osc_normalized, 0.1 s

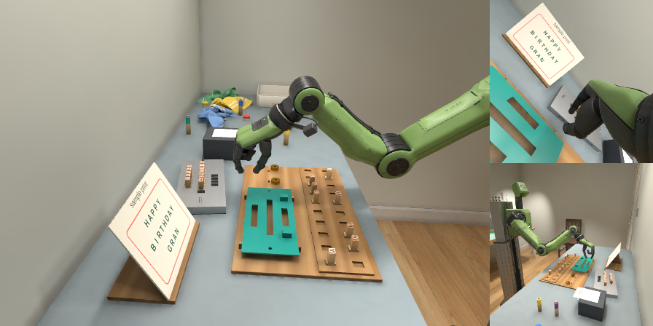R 662 -327 115, 2 -23 -97, 99 -16 6, 11, tips 15 29 124, 15 65 126, 6 43 74, -10 40 66. Base. Camera 879 394 482, -25 -87 -42, -96 26 3

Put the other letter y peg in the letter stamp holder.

[-0.006, -0.001, 0.001, 0.000, 0.000, 0.000, 0.79, 0.000, 0.000, 0.000, 0.000, 0.000, 0.000, 0.000, 0.000, 0.000, 0.000, 0.000, 0.000, 0.000, 0.000, 0.000]
